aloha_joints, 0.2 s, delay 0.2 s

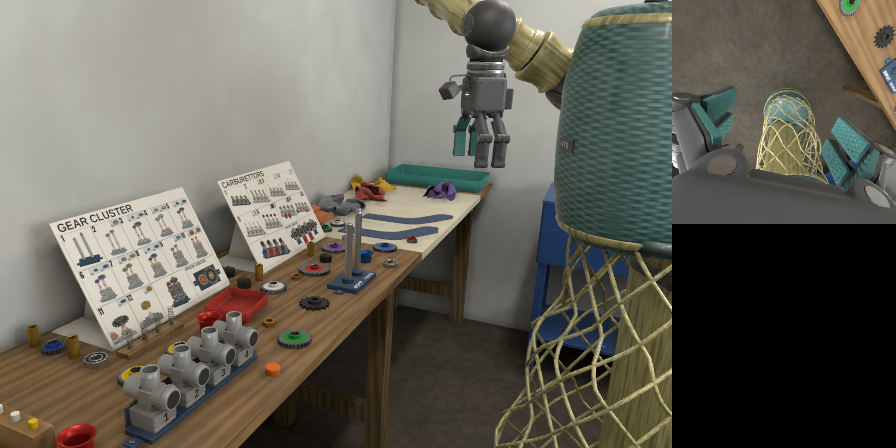R joints 122 9 76 119 115 69 -79, 462 180 437, 0 0 -100, 0 -100 0, 112. Torso joints 831. Base. Camera 808 1139 601, -9 -96 -28, -100 9 2
[2.132, 0.164, 1.327, 2.079, 2.014, 1.202, -1.379, 1.00, 0.831, 0.000, 0.000, 0.000]

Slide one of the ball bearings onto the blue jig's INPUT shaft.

[2.132, 0.164, 1.327, 2.078, 2.014, 1.202, -1.380, 1.00, 0.831, 0.000, 0.000, -0.231]
